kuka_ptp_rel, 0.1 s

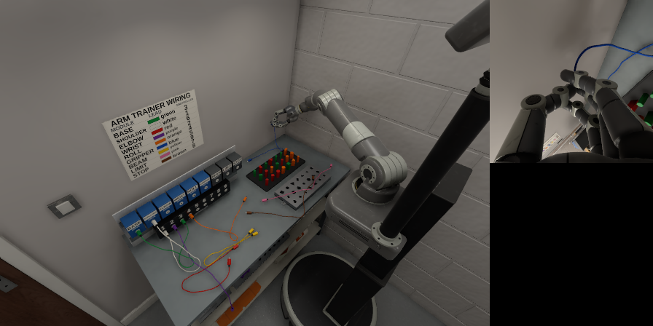R joints 24 74 -26 55 -67 -79 -69, 825 -302 226, 66 45 -60, -68 2 -74, 0, tips 0 -3 172, 30 -10 171, 0 16 181, -30 -10 171. Torso joints 965. Base. Camera -53 759 1084, 56 -49 -67, -68 -74 -2

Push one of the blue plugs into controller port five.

PTP_REL {A1 0.87, A2 -1.14, A3 1.52, A4 0.89, A5 1.10, A6 -1.02, A7 1.35}
